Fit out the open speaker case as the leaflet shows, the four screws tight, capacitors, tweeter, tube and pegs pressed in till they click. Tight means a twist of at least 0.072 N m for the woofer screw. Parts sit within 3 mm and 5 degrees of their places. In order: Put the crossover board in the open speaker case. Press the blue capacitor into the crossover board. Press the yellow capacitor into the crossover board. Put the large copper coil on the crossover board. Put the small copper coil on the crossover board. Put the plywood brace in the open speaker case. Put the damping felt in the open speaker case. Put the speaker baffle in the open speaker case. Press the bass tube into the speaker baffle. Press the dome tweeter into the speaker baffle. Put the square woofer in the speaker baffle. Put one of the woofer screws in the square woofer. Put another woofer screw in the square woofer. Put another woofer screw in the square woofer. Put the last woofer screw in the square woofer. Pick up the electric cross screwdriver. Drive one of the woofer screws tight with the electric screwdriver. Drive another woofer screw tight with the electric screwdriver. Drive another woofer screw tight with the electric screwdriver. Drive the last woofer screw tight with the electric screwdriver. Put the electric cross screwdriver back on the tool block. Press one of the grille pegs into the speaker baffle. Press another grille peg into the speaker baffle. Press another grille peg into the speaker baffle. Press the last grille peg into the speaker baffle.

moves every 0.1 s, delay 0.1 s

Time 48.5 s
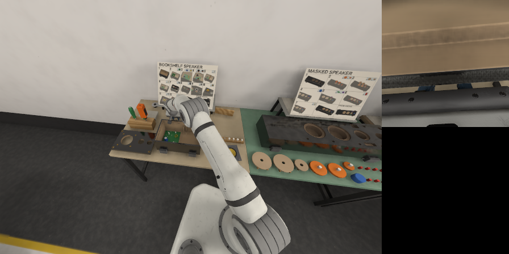C551 R471695423505594535401500514031e503586335 E521551

R500510500
hold
hold
R500499500500500500469
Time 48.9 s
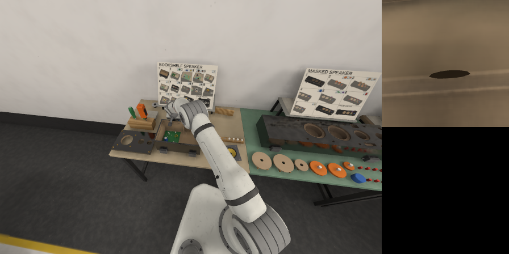C551 R471698423505594535401500514031e503587336 E521551

hold
hold
hold
hold
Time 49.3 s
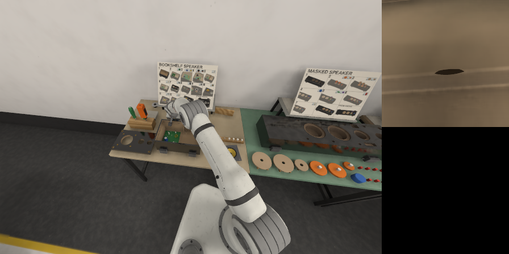C551 R471698423505594535401500514014e503587336 E521551

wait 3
R500491500
R500481499
R500466498
R500457495
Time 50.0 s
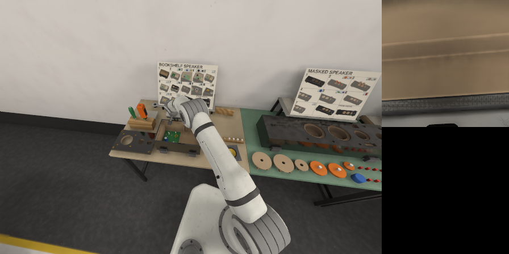C551 R471691423505594535401500514014e503582334 E520551

R500450490
R501451483
R502455473
R503461464
